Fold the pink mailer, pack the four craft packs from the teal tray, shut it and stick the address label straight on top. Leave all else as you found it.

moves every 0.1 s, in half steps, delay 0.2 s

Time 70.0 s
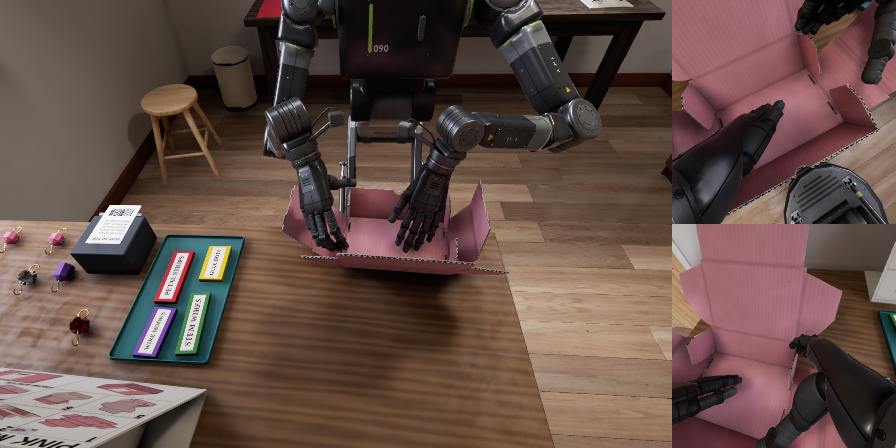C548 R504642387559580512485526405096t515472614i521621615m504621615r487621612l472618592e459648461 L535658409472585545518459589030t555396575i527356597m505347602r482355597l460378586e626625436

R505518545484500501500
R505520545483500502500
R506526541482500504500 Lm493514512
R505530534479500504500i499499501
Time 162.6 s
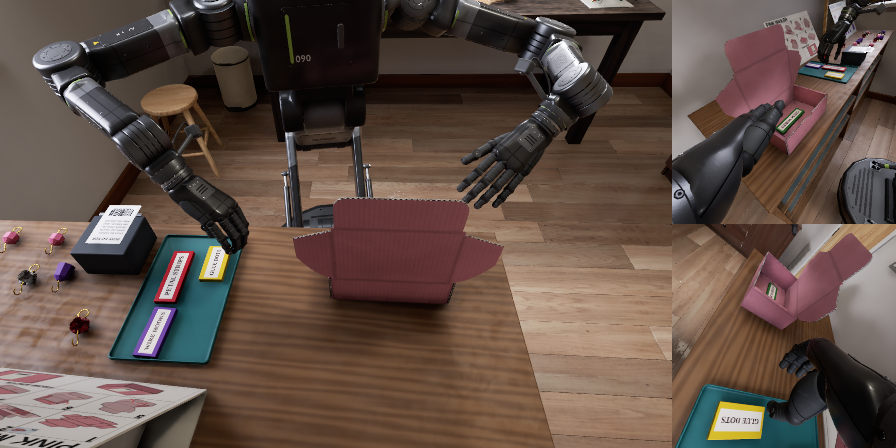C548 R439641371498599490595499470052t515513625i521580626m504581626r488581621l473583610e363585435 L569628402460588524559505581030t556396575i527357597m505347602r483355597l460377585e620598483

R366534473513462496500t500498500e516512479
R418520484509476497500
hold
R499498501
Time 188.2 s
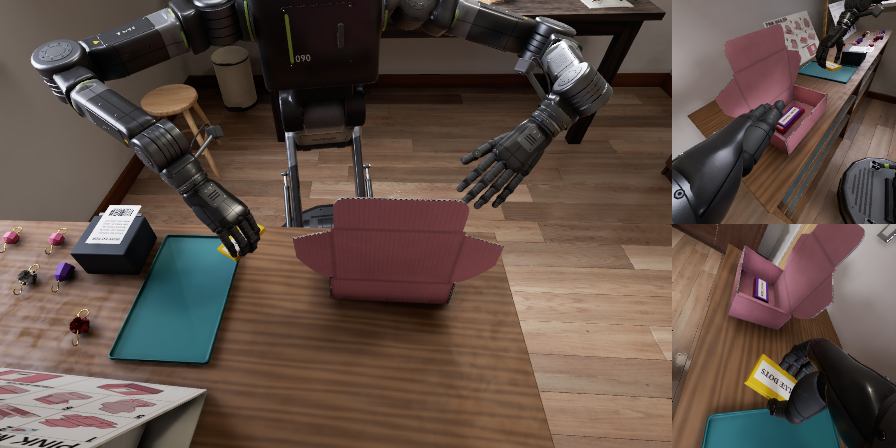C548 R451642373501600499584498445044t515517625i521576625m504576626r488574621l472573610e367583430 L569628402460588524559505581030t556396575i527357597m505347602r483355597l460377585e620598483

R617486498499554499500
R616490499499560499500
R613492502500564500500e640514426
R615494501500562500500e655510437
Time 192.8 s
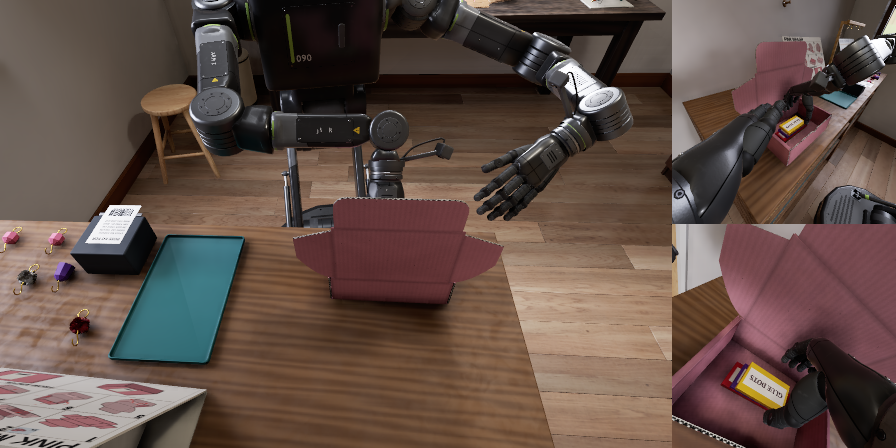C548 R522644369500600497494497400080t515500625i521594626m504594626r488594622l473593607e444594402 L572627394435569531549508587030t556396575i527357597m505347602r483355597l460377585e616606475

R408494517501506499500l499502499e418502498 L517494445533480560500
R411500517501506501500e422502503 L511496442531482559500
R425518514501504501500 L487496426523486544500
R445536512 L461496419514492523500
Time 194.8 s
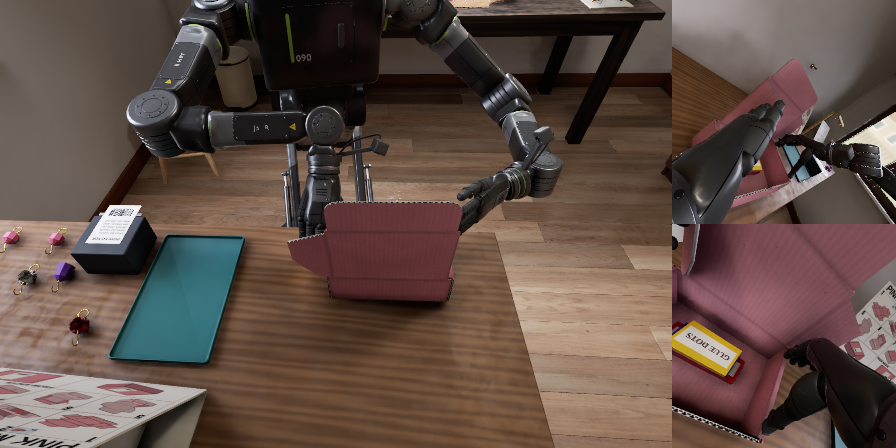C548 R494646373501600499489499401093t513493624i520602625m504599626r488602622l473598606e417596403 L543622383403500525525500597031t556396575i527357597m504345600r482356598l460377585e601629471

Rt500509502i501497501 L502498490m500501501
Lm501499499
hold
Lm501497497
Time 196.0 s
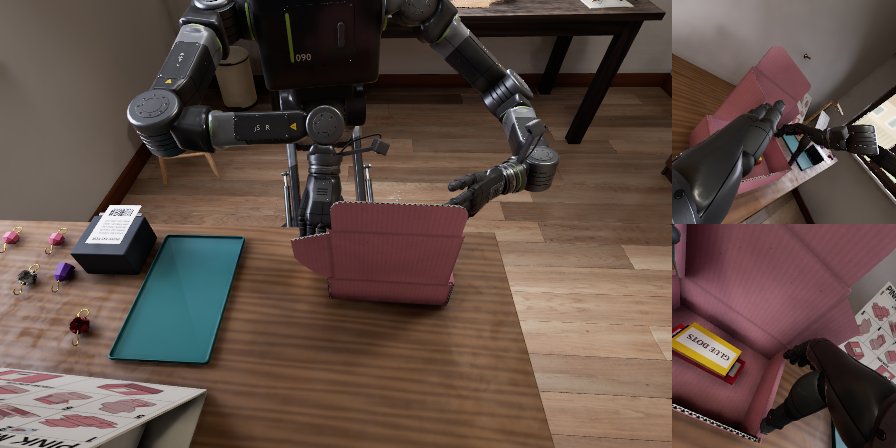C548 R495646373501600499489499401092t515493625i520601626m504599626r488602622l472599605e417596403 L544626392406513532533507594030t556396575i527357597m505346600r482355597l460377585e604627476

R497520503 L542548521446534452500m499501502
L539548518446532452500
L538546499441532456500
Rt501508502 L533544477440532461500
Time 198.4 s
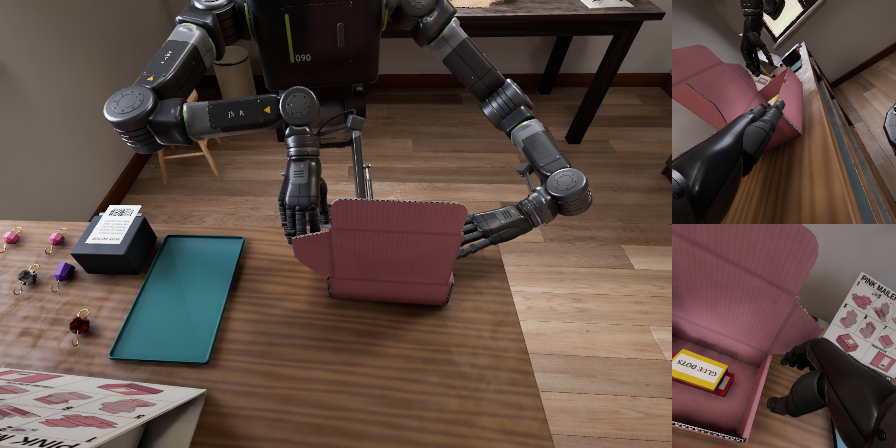C548 R489635373523597489477494403057t516518627i520588628m504593626r488595622l472596607e407595405 L566664380466593491592535518029t556396575i527356596m504349603r482352594l460377585e599626461

R472486497487514463500t500499499i500497499r500496500l500496502 Li500506507r500510510
R472488497487512463500t500502499i500496499m500495500r500496500l500496502e444518540 Li500505505r500510511
R472490497487512463500t500503500i500495500m500496500r500496500l500496501e445518541
R472488497488512464500t500504500i500493500m500495500r500496500l500495501e452520543 Lm500503503
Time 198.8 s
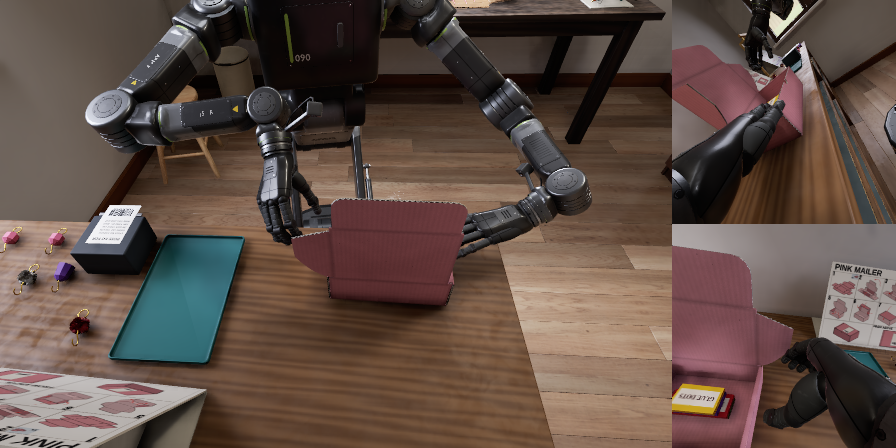C548 R483631372547585475466492406070t515504625i521590625m504588625r488590622l472592608e392600413 L566664380466593490592536518029t556396575i527357597m504348603r482354596l460377585e599626461

R472488497488514464500t500505500i500493500m500495500r500495500l500497500e457522544 Li499506507r500511511
R472490497487514463500t500510500i500494500m500495500r500495500l499494499e460522544
R473490495487512463500t500504500i500495500m500495500r500495500 Li500505506m499501502r500511511
R473490495485512462500t500504500i500495500m500495500r500495500l499495498 Li500504505
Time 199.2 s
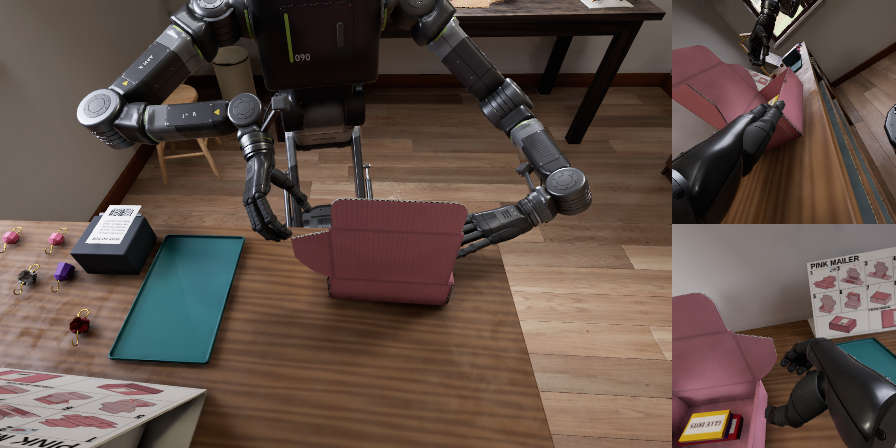C548 R477628372565566463455494411059t515509624i521582625m504582625r488584622l473584611e381604422 L566664380466593490592535518028t556396575i527358598m504349604r482354596l460377585e599626461

R472488494484514460500t500504500i500495500m500496500r500495500l500499499 Lr500510511
R482490478484516457500r500496500l500499500
R501488446484516454500t500504500e519560523 Li500504505m500502502r500511511
R535490427487512466500t500504500i500498500m500498500e559584504 Li500504504r500511511
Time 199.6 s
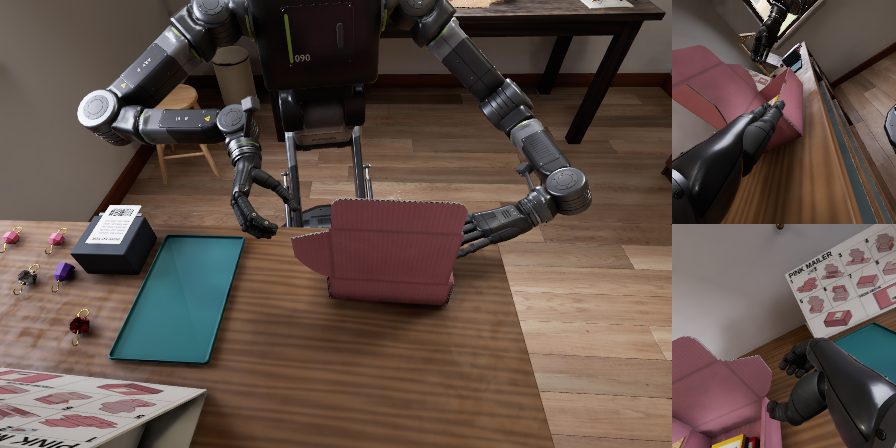C548 R472625370576541450446498416046t515515624i521576625m504576625r488578622l473579609e374610432 L566663380466593490592536518030t556396575i527356597m504347602r482354596l460377585e599626461

R572496425495506483500t500501500i500500501m500499500e601596486
R581500458i500501500e601582486 Li500507507
R554504512i500501500m500501500 Lr500510510
R532506550 Lm501500500
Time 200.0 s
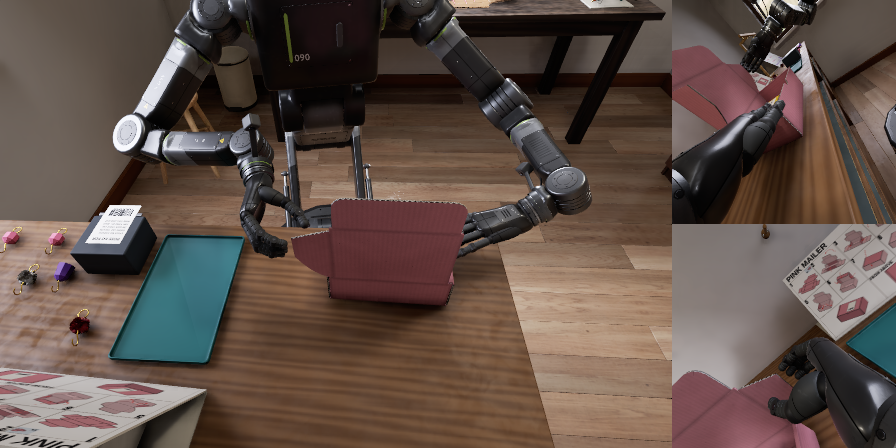C548 R481622357579521443441505420041t515518624i521575626m504575625r488577622l472578609e385625433 L566663380466593491592536518030t556396575i527355595m504348604r482355598l460377585e599626461

R531508561
R543512553r500498499e535530508 Li499507507m500499499
R556512541500500500500e547528499 Li499506506
R567514524r499495499e560526493 Li499507507r500509509
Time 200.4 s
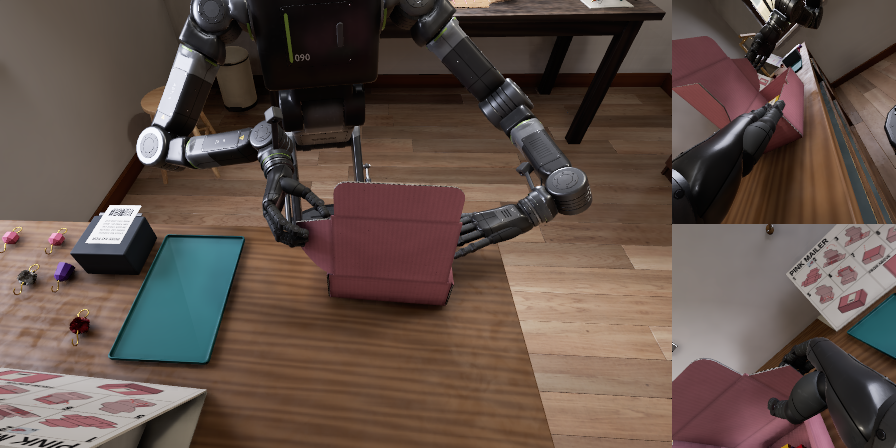C548 R488623366579521442440504420043t515518624i521575625m504576625r488579622l472578609e394634435 L566663380465593491592536518030t556396575i527355596m505348603r482356598l460377585e599626461

R573514507m500498500e568522487 Li500506505m500499499
R572514489e568514482 Li500507506r500508508
R570514472i500498500r500501501e565506479 Li500505503r501508508
R559512457i500495500e556498477 Li500505504
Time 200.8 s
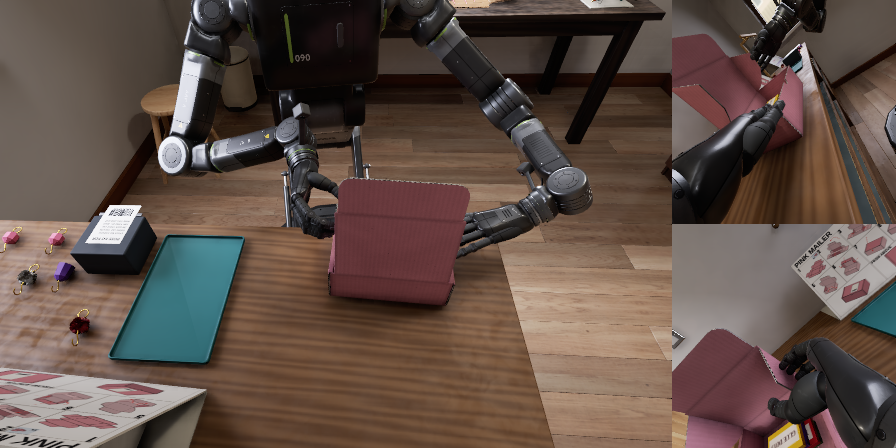C548 R500626371578521441439504421045t515518624i521579626m504576625r487575621l472578609e405639434 L567663380465593491592536518030t556396575i526356596m504347602r482356599l460377585e599626461

R542512443e540490475 Li501503501r501508508
R520506442i500498500e522486476
R501502455e506486483 Li501500499m499501501r501510511
R494500470i500501500m500501500 Li501499499
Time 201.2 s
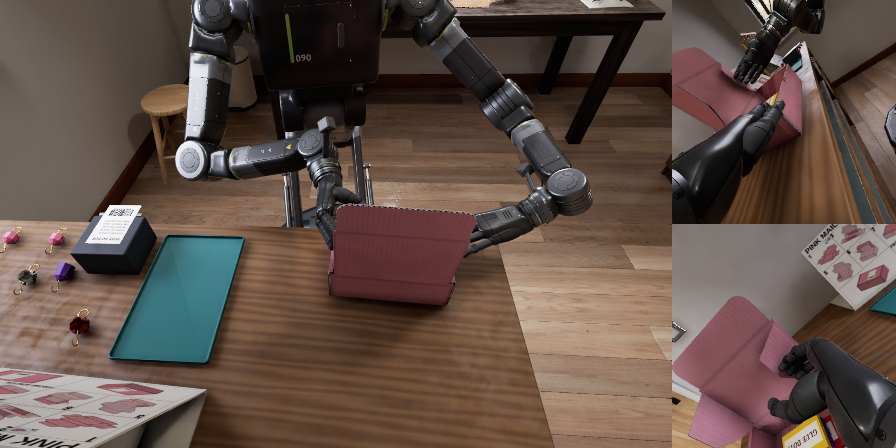C548 R511628362579521442440504420041t515518624i521574625m504575625r487576622l472578609e416639430 L567664380466593490592536518030t556396575i527358597m505345600r482353595l460377585e599626461

Rm500502500 Li500499499m499503503
Ri500501500m500503500 Li500502503m499504504r501512513
Rm500504501 Lm499504505r501513514
R499500496 Li500499500r501514515
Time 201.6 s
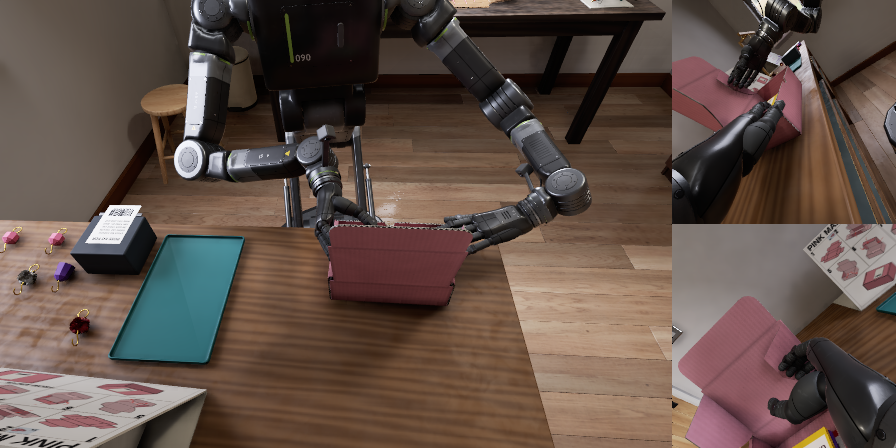C548 R511628357579521442440504420041t515518624i521574625m504573625r487576622l472578609e417637428 L567664380466594490592535518031t556396575i527356595m505344599r482352593l460377585e599626461

Rm500505501 Li500500501m499503504
Li500501502r501515515
Li500504505m499504505r501515516
Lr501516516
Rm500504500 Li499504505m500504505
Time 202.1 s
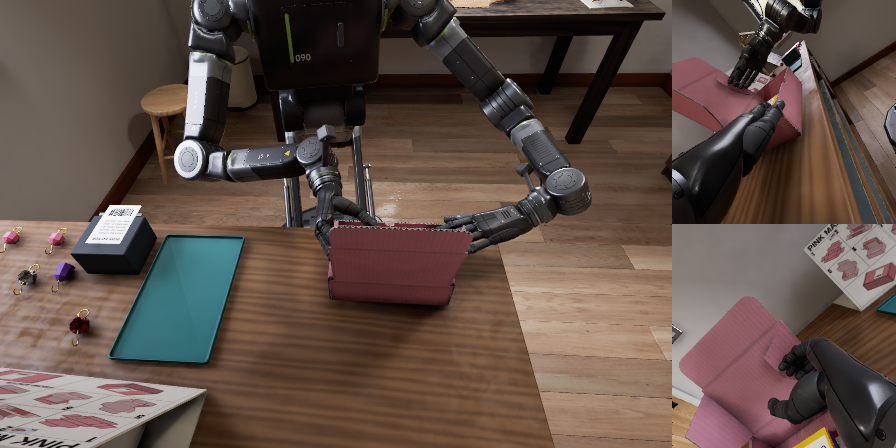C548 R511628357579521442440504420042t515518624i521575625m504574625r487576622l472578609e417637428 L567664380466594490592535518031t556396575i527355595m504346601r482353595l460377585e599626461

Li499504505m500504504
R500500506 Lm500503503r501515515
R509496547501498504500m500504501 Lm499503503
R520488587501494513500t500501500l500499500e507510510
R524458568501484538500m500501501e509474469
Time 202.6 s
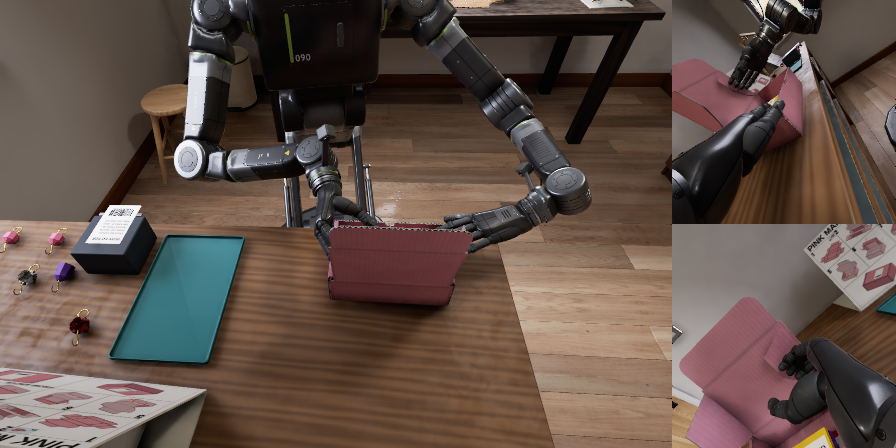C548 R511628357579521442440504420042t515518624i521575625m504575625r487576622l472578609e417638428 L566664380466593490592535518030t556396575i527357597m504347603r482355597l460377585e599626461

R524426525503474564500m500497500r500499500e516426421 Lm500501501r502515514
R524412493504470576500t500504500i500498500m500498500e525392401
R524412488504468579500t500508499i500496499m500498499l500499500e536376405
R524412488504468579500t500501500i500499500m500498500e544368419 Li500503503r502515514
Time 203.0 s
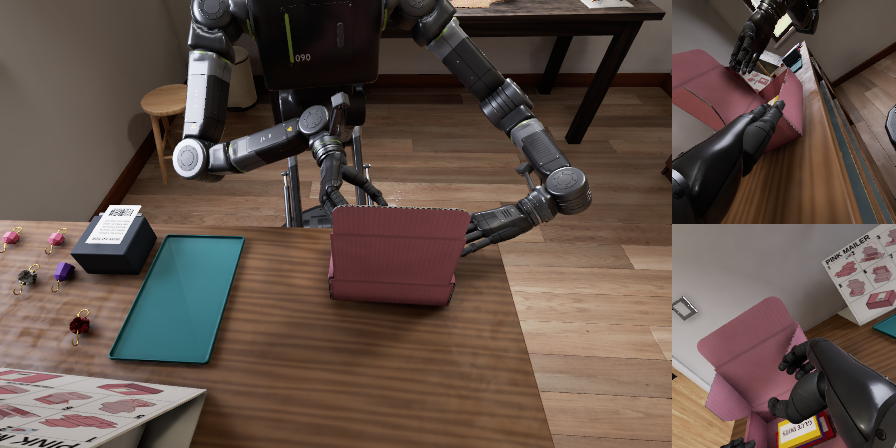C548 R514623370577537448446494416043t515518625i521575625m504578626r487576622l472578609e419632422 L566664380466593490592536518029t556396575i526357597m504348603r481354597l460377585e599626461

R524412488504468579500m500497500r500499500l500499500e552362433 Lm500500501
R524412488504468579500m500498500 Lm500499500
R527416485504468579500
R535424470503472569500 Lm500504504
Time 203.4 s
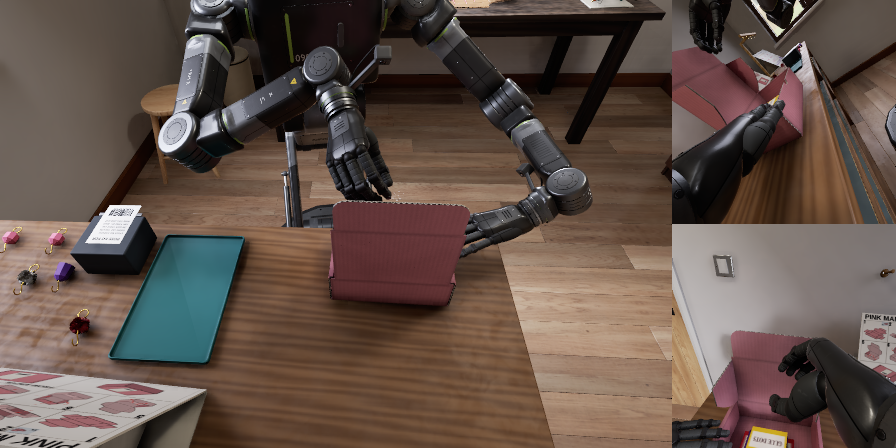C548 R518606369554576464476473407036t515523624i521573625m504575626r487575622l472577609e428605404 L567664380466593490592536518029t556396575i527357597m504348603r482355597l460377585e599626461

R543434447503478555500 Lr502514514
R550456419501488533500e563406508 Lm500503503
R553472396500494511500e558408514 Li500502502m500501500
R547484393e555424519 Lr502515514
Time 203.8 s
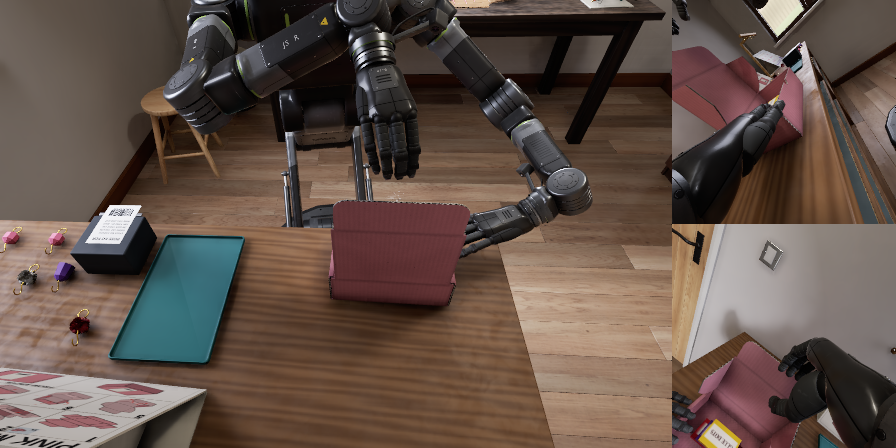C548 R525588362509596475514473405038t515521624i521573625m504573625r487574622l472576609e443579400 L567664380465593490592536518029t556396575i527358598m504347603r482355597l460377585e599626461

R543486400e567438527 Li500502503r502516515
R534488423e564456530 Lm500502502
R516490456 Li499502503m500500501r501516515
R503498486 Lm500499500
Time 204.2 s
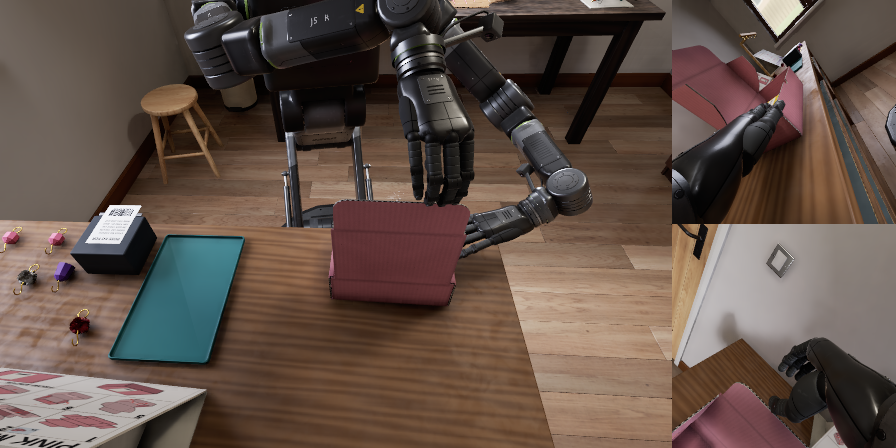C548 R535584342504597476519476405038t515521624i521573625m504573625r487574622l472576609e456562405 L567664380466593490592536518029t556396575i527357597m505348602r483354596l460377585e599626461

Lm500498499
hold
hold
Lm500500499
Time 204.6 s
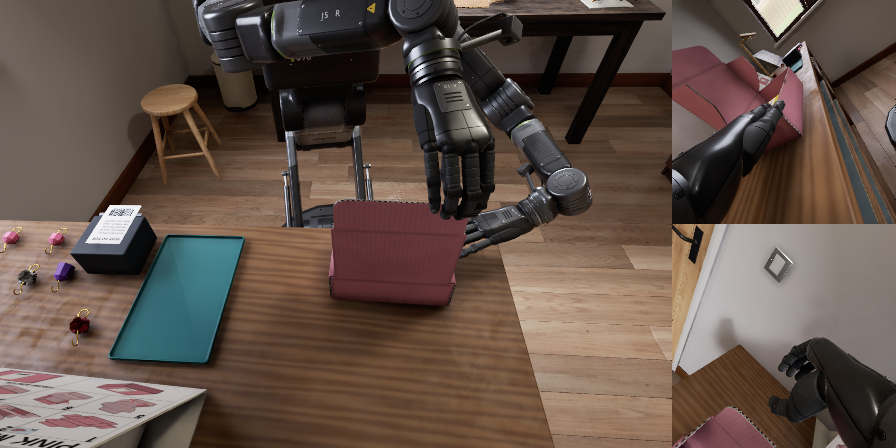C548 R538582337505597475518475405038t515521624i521573625m504573625r487574622l472576609e461559407 L567664380465593490592536518031t556396575i527356596m505346601r482355597l460377585e599625461

R500502497 Lm500501500
R499504496
Lm500501502
hold
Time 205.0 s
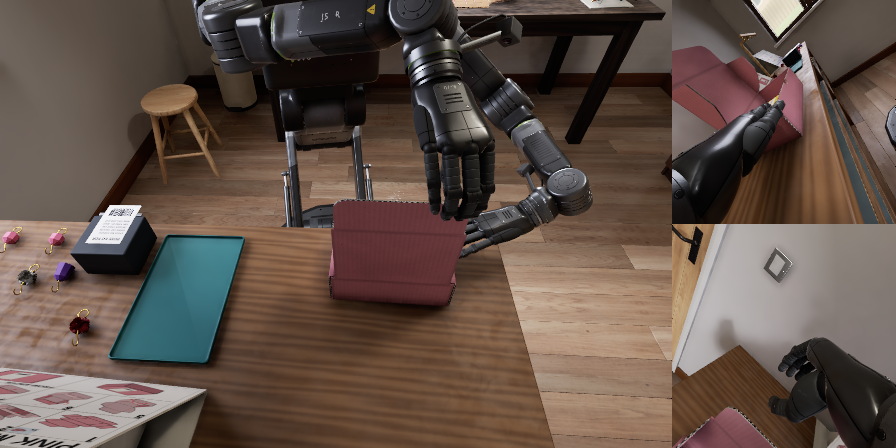C548 R538583337505597475518474405038t515521624i521573625m504573625r487574622l472576609e461560407 L567664380465593490592536518031t556396575i527356596m505346600r482355597l460377585e599625461

hold
R503524500e501500499
R510550502500502500500e503508500 Lr501514514
R510562502 Li500504504
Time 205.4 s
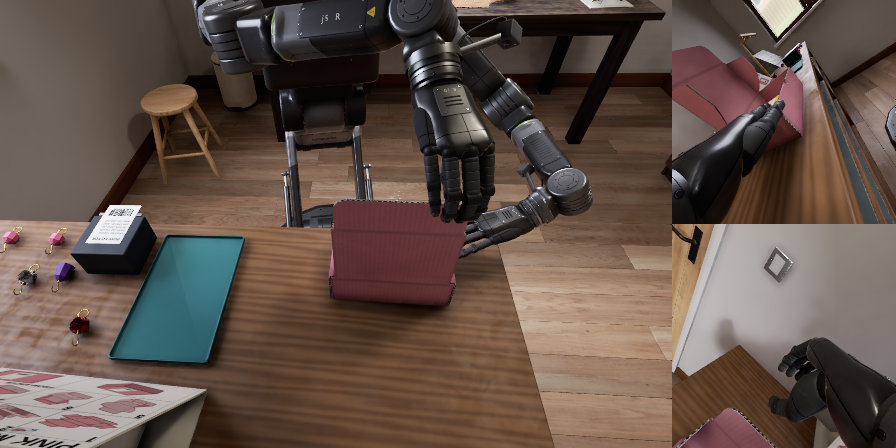C548 R538583336505597475518474405038t515521624i521573625m504573625r487574622l472576609e461560407 L567664380465593490592536518031t556396575i527356596m505345601r482355597l460377585e599625461

R511558509
R508540534 Li500504504m500502501
R506514561
R504502576
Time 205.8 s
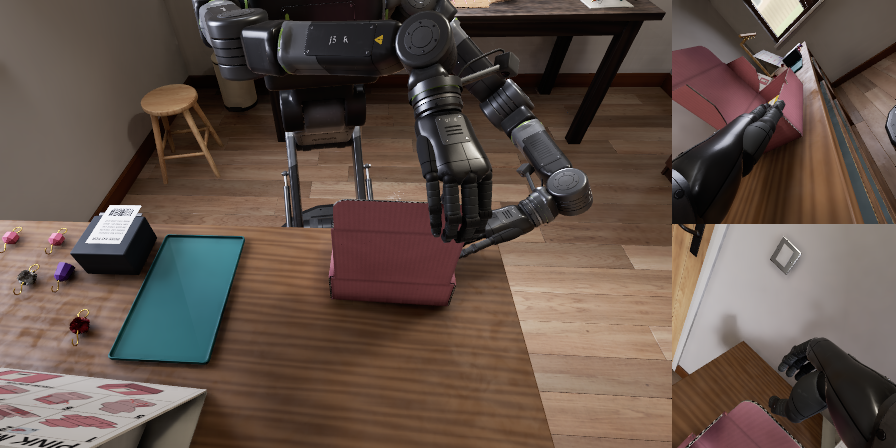C548 R540593337505597474518474405038t515521624i521573625m504573625r487574622l472576609e462563407 L567664380465593490592536518031t556396575i527357597m505345601r482354597l460377585e599626461

R504504579 Li499503503
R506512578t500499500e490490498
R507520577
R506528572 Li499504504
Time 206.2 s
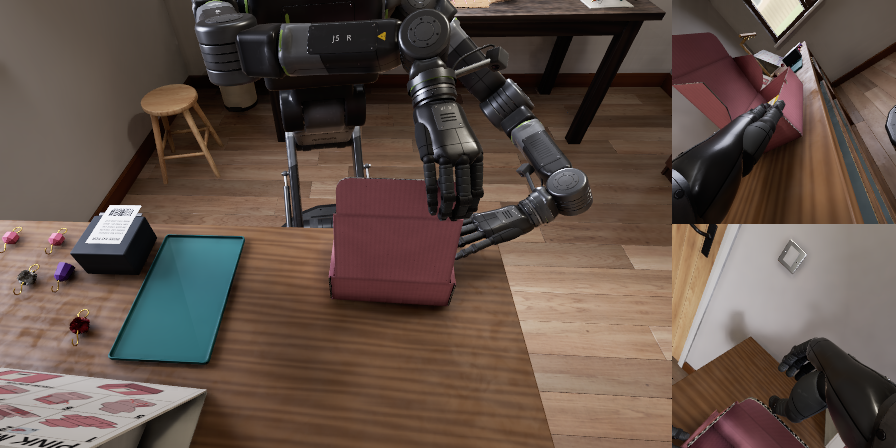C548 R541597352505596474517473405037t515521624i521573625m504573625r487574622l472576609e457564405 L567664380465593490592536518029t556396575i527357597m505347602r482354596l460377585e599626461

R504538568504500501500
R503550555t500498500
R502558545504500501500l500499500
R501556524 Lr501516515
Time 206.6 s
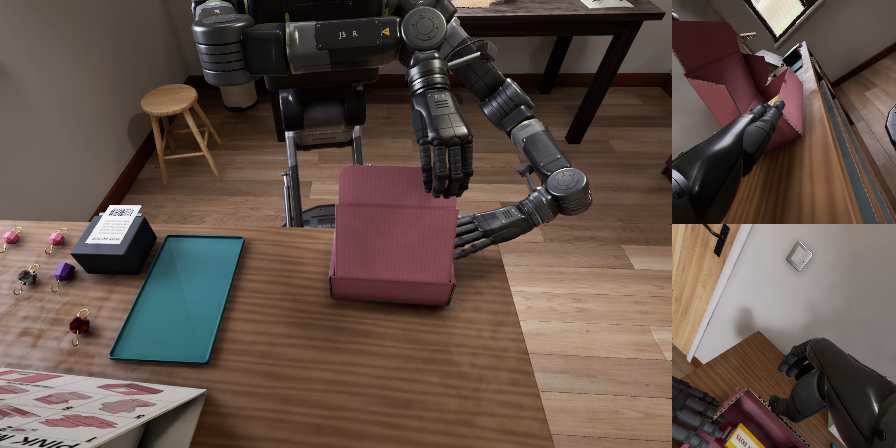C548 R543602367505597475517474405036t515522624i521573625m504573625r487574622l472576609e456564404 L567664380466593490592536518029t556396575i526359598m505347602r482354596l460377585e599626461

R500554508t500496501i500498500m500498500r500498500l500498500
R499552493504500501500t501500501m500499500 Li500502503r502516515
R499548484504500501500t501505499i500496499m500498499r500496500l500496500 Lr502516515
R498542480504500501500t501511498i500494499m500497499 Li501502503
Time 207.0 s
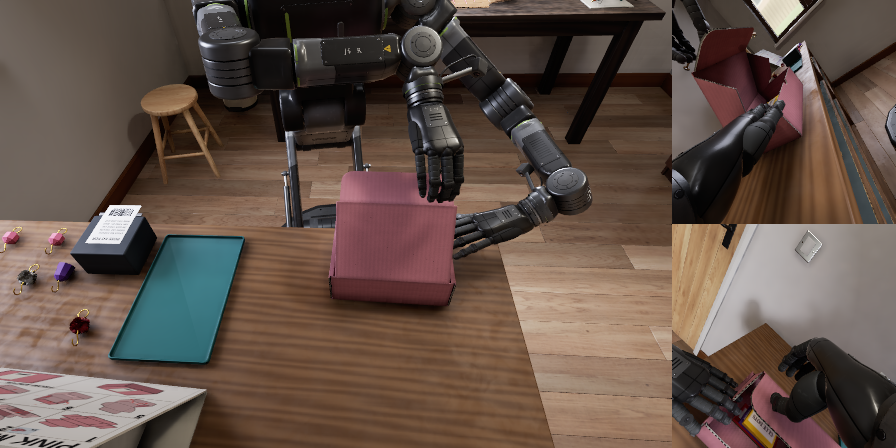C548 R543613374504597476517476405033t515525623i521573625m504573625r487573622l472575609e457570404 L567664380466593490592536518029t556396575i526359598m505347602r482355597l460377585e599626461

R496534476507500502500t501508498i500496499r500495500l501495500 Li501501502
R498530469513500502500t501511498i500494499m500497500
R499530465514500503500l500498500
R501520472510500502500t501504499i500498500m500501500
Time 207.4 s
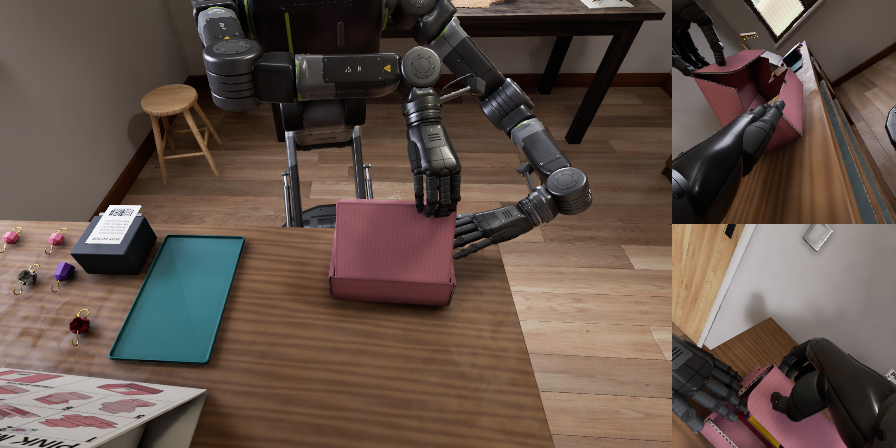C548 R543620372504598480518480404029t515526623i521570625m504570624r487569622l472571609e457574404 L567664380466593490592536518030t556396575i526356597m505347602r482355597l460377585e599625461

Rt501502500
Ri500501500 Lr503516515
hold
hold
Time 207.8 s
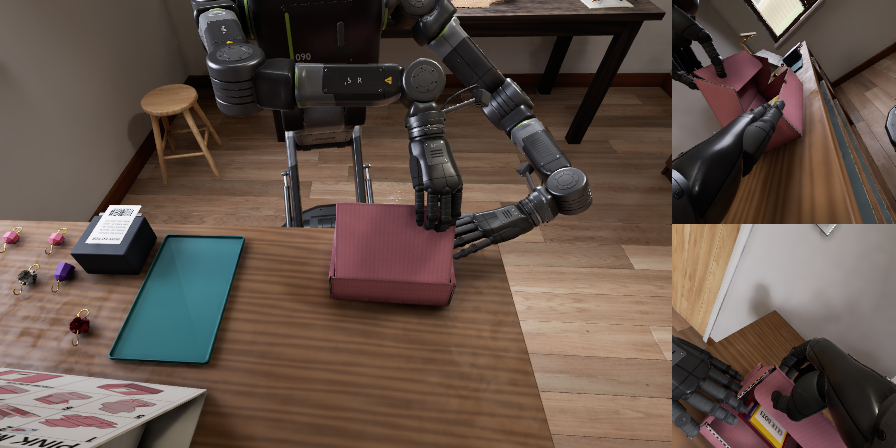C548 R543623368502599487518487402026t515528623i521568625m504569624r487567622l472569609e458576404 L567664380466593490592536518031t556396575i527355595m505347602r482355597l460377585e599625461

R496500484507500502500 L501496501509502489500
R496496476514500503500 L501472499509504489500i500504504
R496494470518500505500 L500474497i500504504
R498494474517498503500 L503486500i500499498r502512509
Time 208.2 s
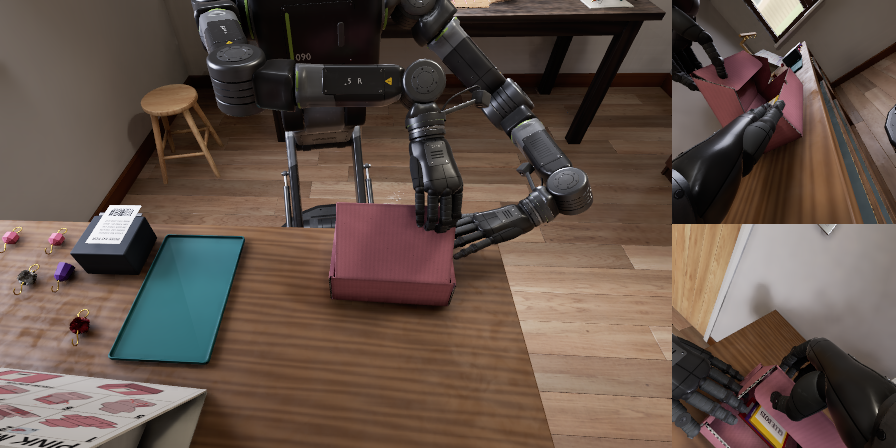C548 R543623368502599488518487402028t515527624i521570625m504570624r487567622l472569609e458576404 L567663380466593490592536518030t556396575i527355596m505347602r482355598l460377585e599625461

R496496484510498502500 L508486514503500497500i500497497r501508506
R496498493504500501500t499504499 L519478523r500505504
Rt498504499 L550478524r500503502
R494502500497500500500 L577482517501498499500r499500500
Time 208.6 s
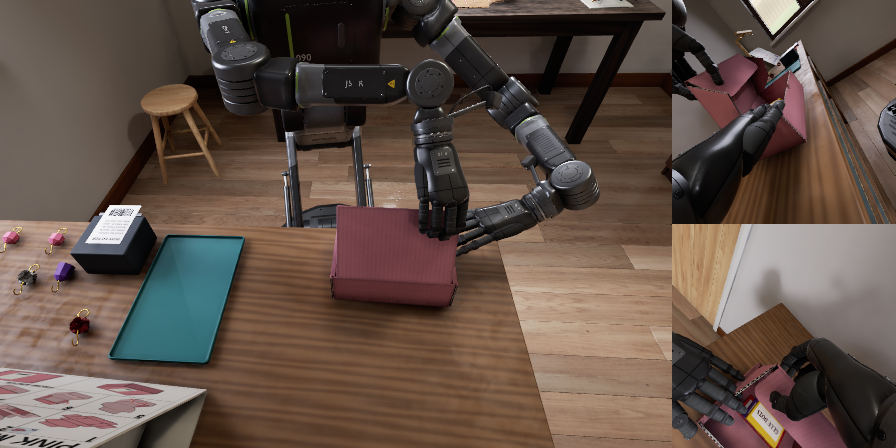C548 R543622363500600500519500402028t516526624i521570625m504570624r487567622l472569609e460576405 L568659380469595494593531517029t556396575i527358598m505347602r484368609l460377585e600623460

R496510510486500497500i500497500 L589474506503490494500r499500499
R495520524473500495500t498503500 L582460493504482490500r499492493
R495526532466500494500 L577452487505480485500r499491492
R495528535463500494500e492538497 L571454487505480485500r499491491
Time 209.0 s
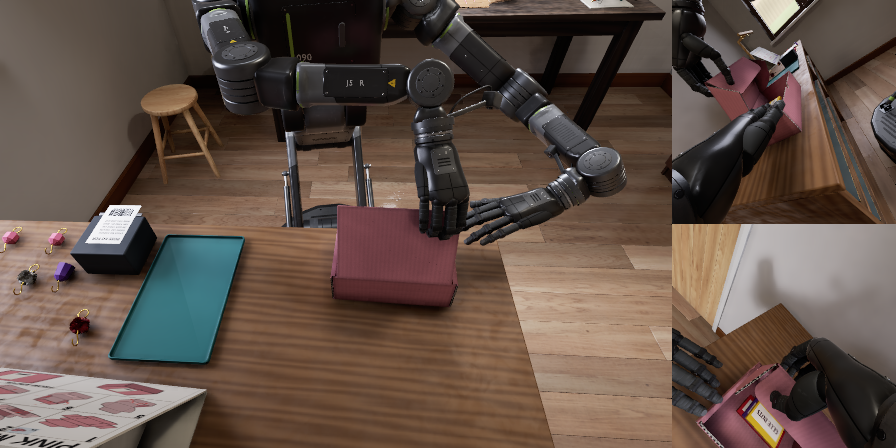C548 R544622364500600497518497402028t516527623i521571625m504570624r487567622l472569609e460576405 L582655383471595493593530520030t556396575i527356597m505347602r483368610l460377585e605619462

R498532535463500494500t498502499e497554500 L545470492r500494493
R497532531465500495500e501558504 L516488499500494497500r500496496e508488500
R495532527465500495500e503558509 Le506492503
R497534525466500494500e507562513
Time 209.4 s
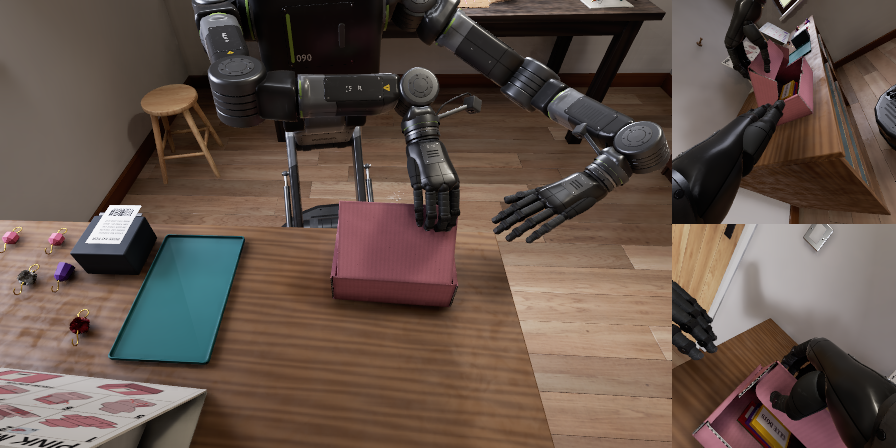C548 R544626370505597475518474405030t516527624i521572625m504570625r487567622l472569609e457582404 L596647381480598493592521532030t556396575i527356597m505347602r482358600l460377585e608612461

R497538525466500494500e510566516
R497538523463500494500e510566519
R498538518463500494500e511566523
R497536517468500495500e508562526
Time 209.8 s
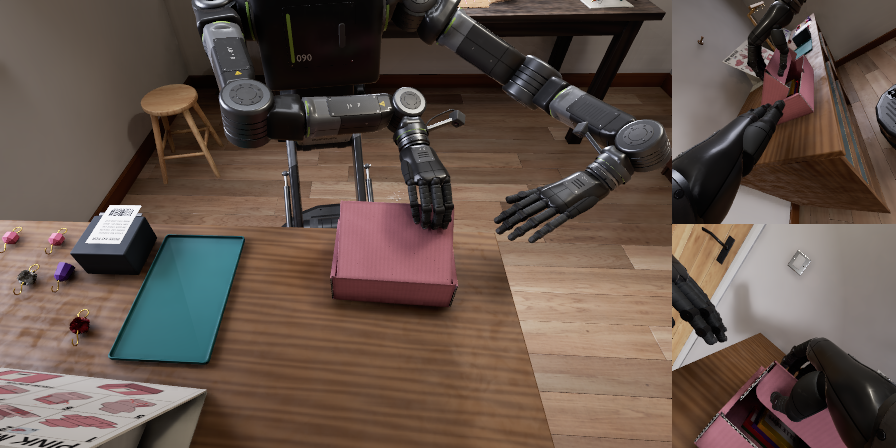C548 R544633375510585449516448416030t515526623i521572625m504570625r487567622l472569609e457595406 L597646381480598493592521533030t556396575i527356597m505347602r482355597l460377585e609611462

R496522510492500500500t500504499m500499500r500499499l500499500e498548518
R494506503515500505500t500503500i500496499e490534510
R493498498528500506500t500502500i500499500m500499500r500499500l501500500e487526507
R492498500531500506500t499501500i500501500m500501500r500501501l500501500e491522508
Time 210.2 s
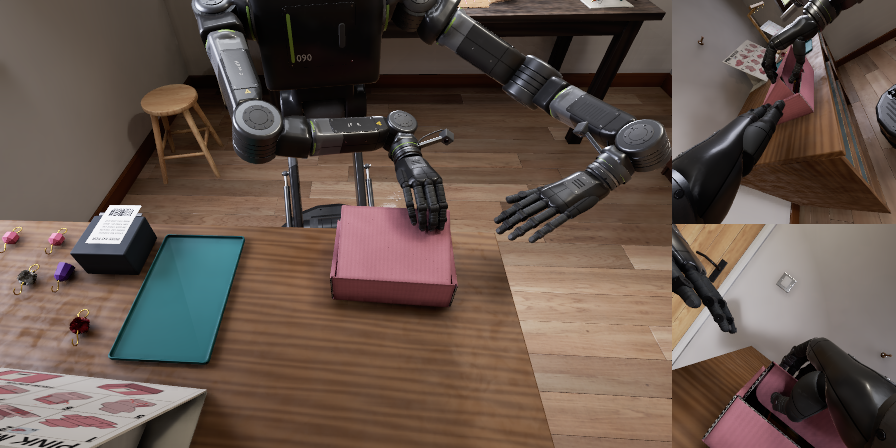C548 R544639378513574434514433427031t515525624i521572625m504571625r487567622l472569609e458607410 L597646381480598493592521533030t556396575i527356597m505347602r482355597l460377585e609611462

R493498501530500505500t499501499m500501500r500502500l500502500
R494498503528500506500t499502499i500499500m500499500r500500499
R496500507528500506500t499502499i500499500m500499499r500500499l500502500
R497500508527500505500t499500500i500502500m500501500r500503500l500504500e507486496
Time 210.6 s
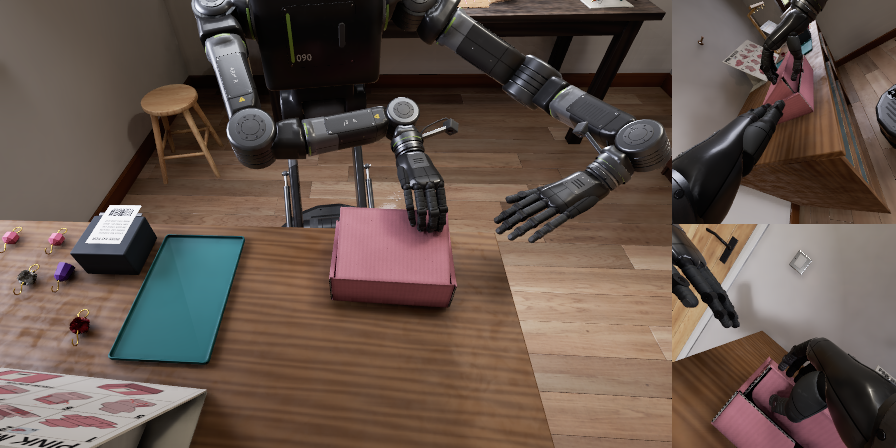C548 R543639379510586449516448416036t515522624i522574626m504573625r487568622l472569609e455611411 L597646381480598493592521533030t556396575i527356597m505347602r482355597l460377585e609611462

R498504513523500503500t500493500i500507499m500507499r500512501l500511500e507482493
R498510516517500503500t500496500i499503499m500503499r500509500l500508500e507486496
R498520518511500503500t500492500i499507499m500507499r500511500l500510500e507500502
R500528520507500502500t500496500i499504500m500503500r500504500l500504500e506512506
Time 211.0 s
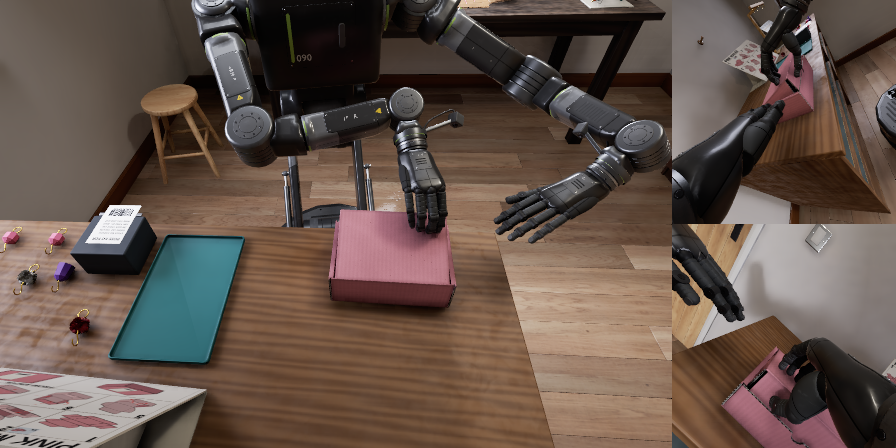C548 R543640381506595468518468407043t514520624i522578625m504578625r487573622l472575609e456608410 L597647381480598493592521533030t556396575i527356597m505347602r482355597l460377585e609611462

R498538518t500493500i499508500m500507500r500507500l500507500e504520510
R498542516i500504501m501505501e503522511
R498528510i500500501
R497510506i501497500
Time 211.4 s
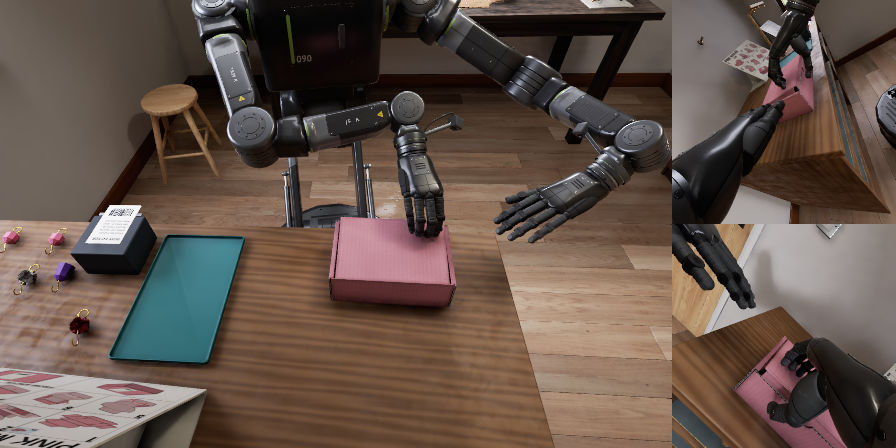C548 R543646385504596474518474405059t514512624i521586625m504586624r487582622l472585610e457610411 L597647381480598493592521533030t556396575i527356597m505347602r482355597l460377585e609612462

R494486506503500500500m501499501
R489466508i500496500m501497501
R487448510i500498500m500496500
R486448511m499496500e497466486
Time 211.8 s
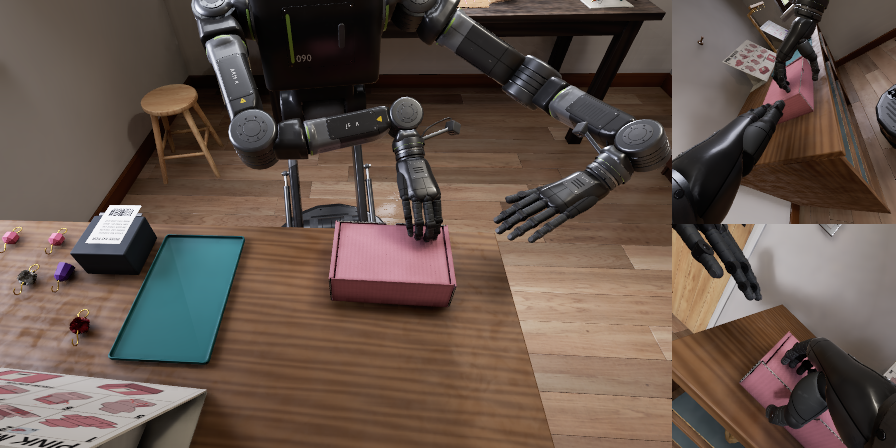C548 R543649386505596473518473405066t514509624i521588625m504591625r487586622l472588609e456612412 L597646381480598493592521533030t556396575i527356597m505347602r482355597l460377585e609612462

R490466507e500470489
Ri500501500e503486494
R499498501
hold
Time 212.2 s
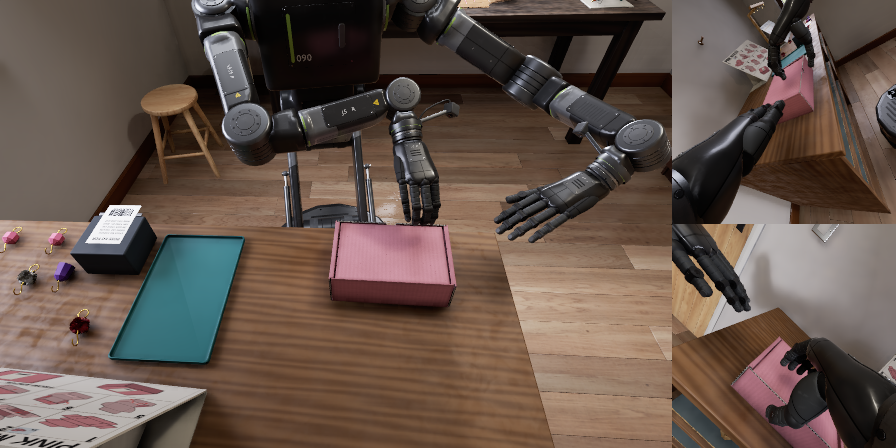C548 R540640388505597474518474405062t514509624i521584625m504586625r487586622l472588609e455606409 L597646381480598493592521533030t556396575i527356597m505347602r482355597l460377585e609611462

hold
hold
hold
R496496504 L496496501
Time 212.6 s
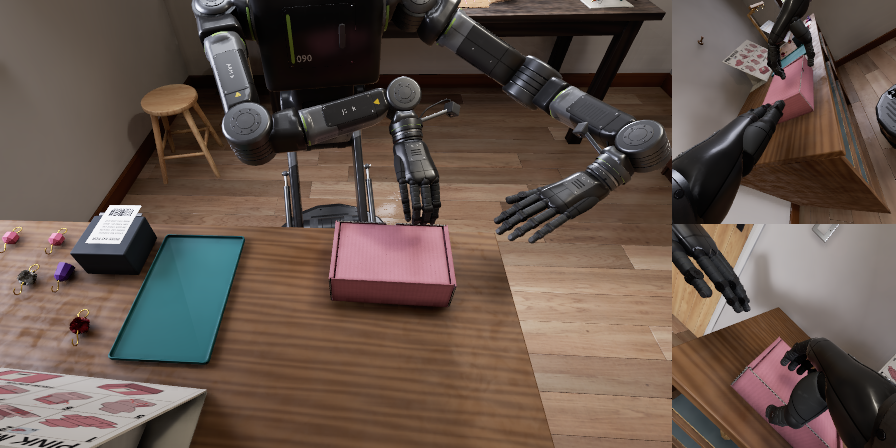C548 R540639388505597475518474405062t514509624i521585625m504586625r487586622l472588609e455606409 L597646381480598493592521533030t556396575i527356597m505347602r482355597l460377585e609612462

hold
hold
hold
R436494506480504500500t501505500i500495500m500495500r501495500l500496500
R374492510462508498500t501511500i500490500m500490500r501490500l500491500e407508481
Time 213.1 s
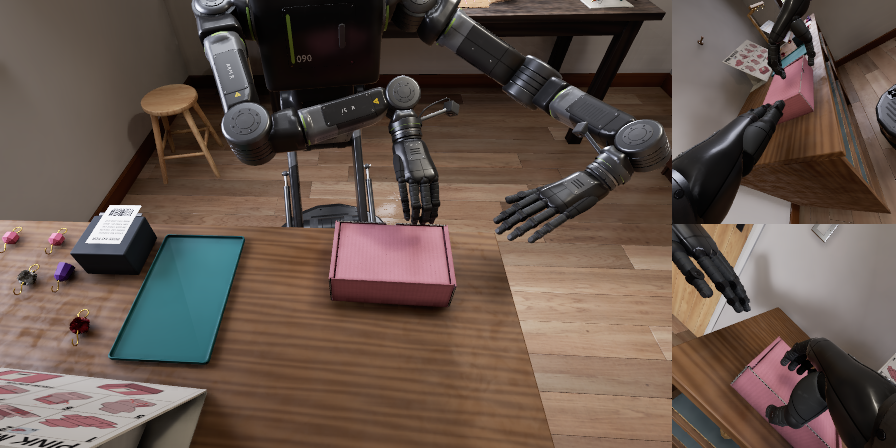C548 R540639389505597475518474405062t514509624i521585625m504586625r487586622l472588609e455606409 L596646381480598493592521533030t556396575i527356597m505347602r482355597l460377585e609612462

R343492512453510495500t500512500i500488500m500488500r500488500l500489500e387504481
R346490513452510496500t500511500i500488500m500488500r500488500l500490500e394498488
R347492511453512498500t500509500i500495500m500495500r500495500l500490500e392512504
R348494510453512498500t500502500i500495500m500494500r500495500l500497500e375550532
